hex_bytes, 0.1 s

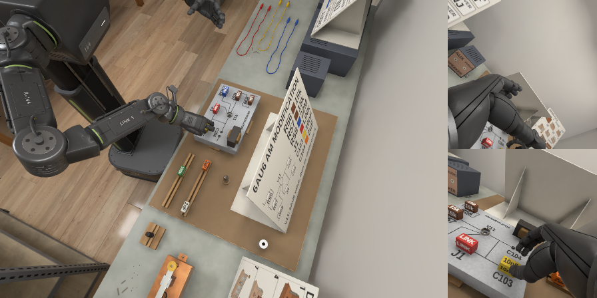R -82 725 422, 25 93 25, 91 -14 -39, 24, tips 13 21 105, 20 58 105, 5 58 105, -9 36 48, -18 35 44. L -68 493 681, -6 -12 -99, -98 -18 8, 81, tips 13 10 103, 18 -89 104, 3 -89 105, -11 -90 102, -24 -88 86. Base. Camera 820, -2 91 41, 100 2 0

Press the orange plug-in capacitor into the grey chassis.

72F8607DD7727947DD81E7FA81280580080080080080080080180180E8007FA80F800800800800800800000800800800800800800800800800800800800800800800800800800
